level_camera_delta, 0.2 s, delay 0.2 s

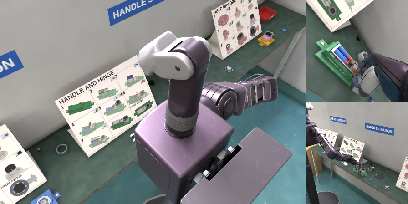R 175 976 808, 20 97 17, -61 -1 79, 6, tips 14 27 91, 14 54 96, 5 36 62, -8 34 55, -18 33 50. Base. Camera 1025, 0 78 63, 100 0 0

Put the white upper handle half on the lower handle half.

R499475500500500499499t500499500i500500497m500500500r500500500l500500500 B500500500
